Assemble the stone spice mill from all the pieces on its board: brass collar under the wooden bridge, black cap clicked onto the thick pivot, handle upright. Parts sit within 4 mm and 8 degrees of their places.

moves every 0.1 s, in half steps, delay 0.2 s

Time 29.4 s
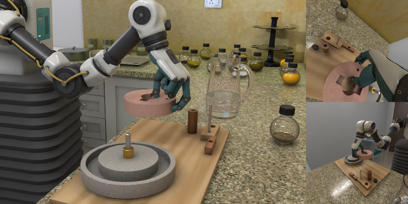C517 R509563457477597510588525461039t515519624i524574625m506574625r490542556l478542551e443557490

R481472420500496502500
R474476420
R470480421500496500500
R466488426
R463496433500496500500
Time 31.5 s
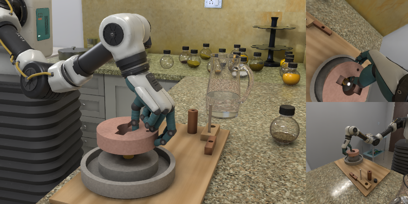C517 R498573421476597509591526466039t515519624i524574625m506574625r490542556l478542551e429553466

R499512502
hold
hold
hold
hold
R499494502
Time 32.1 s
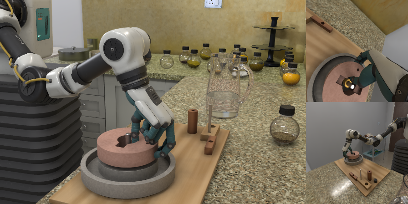C517 R498577421476597509591526466039t515519624i524573625m506574625r490542556l478542551e428555466

R499498502
R499502502
R499506502
R499508502
R499508502
R499504502
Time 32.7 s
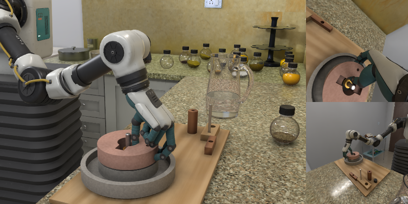C517 R498579420476597509591525466039t515519624i524573625m506574625r490542556l478542551e428556467

hold
hold
Rt502523495i498489498m500489497
R497498503t500501500i500500501m500499500
R497496505t500498500i500502500m500502500
R497494505500500500500t500497500i500504500m500504500
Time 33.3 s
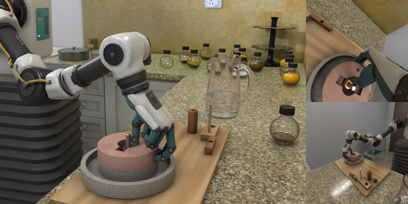C517 R498580420477597508591525466040t515518624i524574625m506574625r490542556l478542551e428556467

R497484505t500497500m500504500
R497470503
R502448500t500497500i500499500m500499500
R510438500t500497499
R518432506t500499500m500499500r500500503l501498504
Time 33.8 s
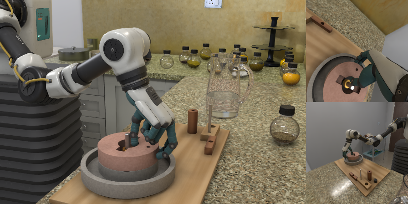C517 R498575420476597508591525466048t515515624i524577625m506578625r490542556l478542551e429554466

R527436518500498498500t500506500i500495500m500495500r500498510l501497509
R543456543498498492500t500511500
R562480569495498489500t500505500i500496500m500495500
R574504585495498487500t500504500i500496500m500496500
R577512586494496485500t500503500
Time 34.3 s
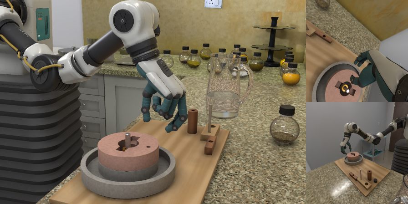C517 R506563425480598508592522467036t515521624i524572625m506573625r490540565l479539559e436547469

R574520585494496485500t500499500i499500500m500500501
R574526583494498485500t500507499i499497500m500496499r500500499l500501499
R571532581495498487500t500502500i500499500m500499500r500500501l500501500
R568542578495498487500t500507499i500497500m500497499r500500499l500500499
R563554571497498486500t500498500i500501500m500501500r500500501l500500501
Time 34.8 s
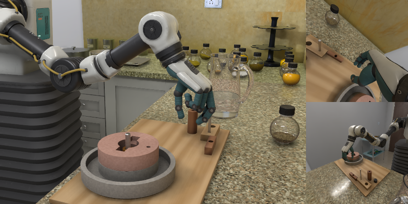C517 R525569445491600503594509468028t515525624i523568625m506568625r490540565l478539559e443551484

R553562559497498488500i500501500
R534558539498498492500t500497501
R516544523
R504524507l501500500
R499508504
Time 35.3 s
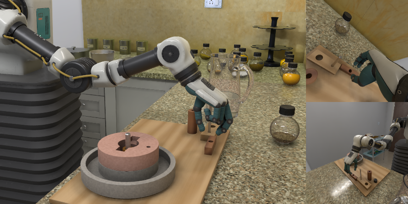C517 R539584460499600500595501470029t515524624i523569625m506569625r490540566l478539560e446555498

hold
hold
R499506502
R498518500t500506500i500496500m500496500
R498526500
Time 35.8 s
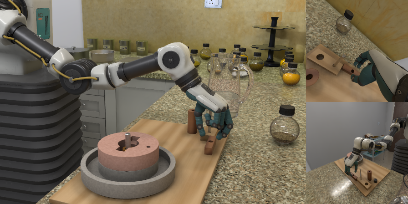C517 R539585460500600500595500469029t515524624i523569625m506569625r490540566l479539560e446556498

R498522500500500498500t500505500i500496500m500496500
R499514502t500505500i500496500m500496500
Rt500504500i500496500m500496500
Rt500500499i500495500m500496500
Rt500504499i500499500m500499500r500500499l500500499
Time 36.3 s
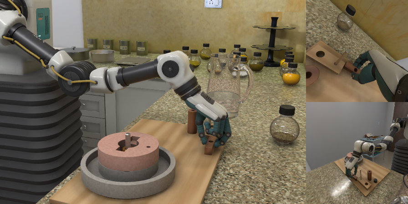C517 R539591460500600500595500470017t515531625i523563625m506563625r490540566l479539560e445558498

Rt501509497i500498499m500498499r500500497l500500498
Rt501514496i499497498m500497498l500500497
Rr500500497
R499492502t501511497i499495498m500495498r500500497l501500497
R499484502r500500497
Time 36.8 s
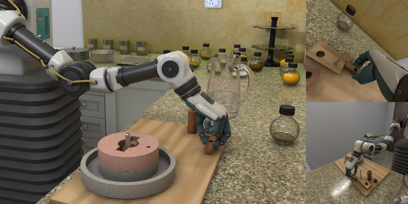C517 R539591460500600500595500469015t515533624i523563625m506563625r490540563l479539557e445558498

R493464498r500500497l501501498
R486438493r500500497l500500498
R466420479
R442416465500502500500r500501497l500500498
R422424451
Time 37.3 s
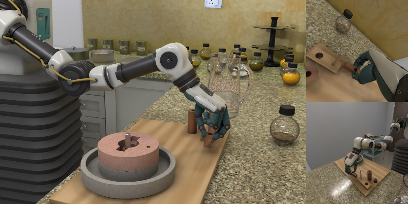C517 R538583458501600500595500470015t515533624i523563625m507563625r490540559l479540554e445557497

R410434444500504502500
R405446441500504502500r499501499l500501499
R400456438500504502500
R400462438500504500500
R400468436500504500500r500502499l500501499
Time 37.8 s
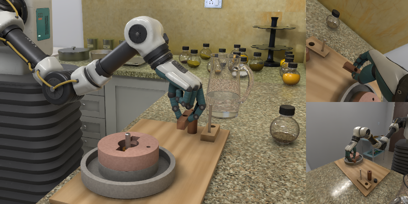C517 R518567445500600500594500467015t515533624i523563625m507563625r490541557l478541552e437561486

R399474434500504500500
R400482436500504502500
R415492447
R437502462
R464508480500502500500
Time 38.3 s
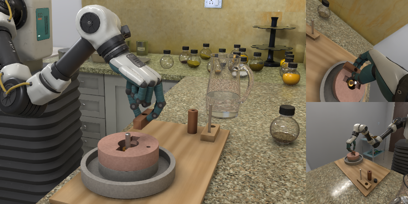C517 R493562429500600500593500464015t515533624i523563625m507563625r490543556l478542551e416563464

R484504494
hold
hold
hold
hold
